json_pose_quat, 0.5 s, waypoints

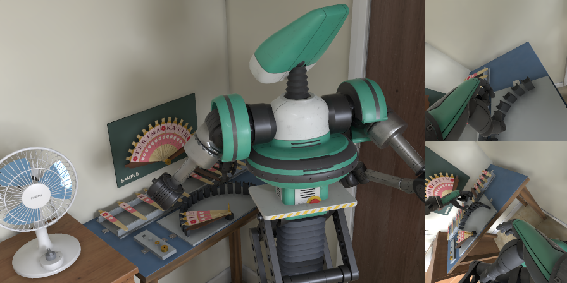R 181 -84 108, -17 96 -23, 85 2 -53, 96, tips 15 -12 123, 21 106 124, 4 106 125, -13 107 122, -28 104 102. L 419 127 78, -1 2 -100, -79 62 2, 18, tips 17 -24 107, 17 -70 108, 6 -44 74, -10 -40 66, -22 -39 59. Base. Camera -1208 464 1015, 89 -15 -42, -19 -98 -6
{"right": {"position": [0.181, -0.084, 0.108], "rotation": [0.567, -0.654, -0.434, -0.249], "gripper": 0.096, "thumb": [0.015, -0.012, 0.123], "index": [0.021, 0.106, 0.124], "middle": [0.004, 0.106, 0.125], "ring": [-0.013, 0.107, 0.122], "little": [-0.028, 0.104, 0.102]}, "left": {"position": [0.419, 0.127, 0.078], "rotation": [0.000, 0.437, -0.899, -0.009], "gripper": 0.018, "thumb": [0.017, -0.024, 0.107], "index": [0.017, -0.070, 0.108], "middle": [0.006, -0.044, 0.074], "ring": [-0.010, -0.040, 0.066], "little": [-0.022, -0.039, 0.059]}, "base": [0.000, 0.000, 0.000]}

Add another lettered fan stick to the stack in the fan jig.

{"right": {"position": [0.180, -0.085, 0.108], "rotation": [0.567, -0.654, -0.435, -0.248]}, "left": {"position": [0.556, 0.140, 0.058], "rotation": [0.007, 0.284, -0.959, -0.001], "middle": [0.006, -0.044, 0.073], "ring": [-0.010, -0.040, 0.065], "little": [-0.021, -0.039, 0.059]}}
